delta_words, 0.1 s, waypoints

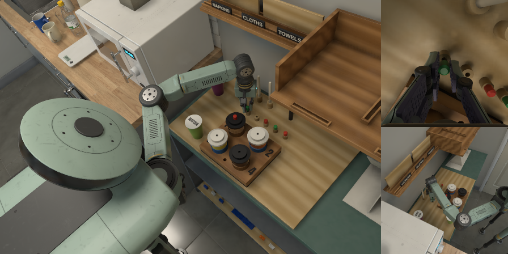R 29 1062 850, 0 100 0, 98 0 -22, 14. Base. Camera 1128, -17 79 58, 98 21 0

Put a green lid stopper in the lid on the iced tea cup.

R right 15 up 51 near 49 tipaway 0 close 7 B499500500
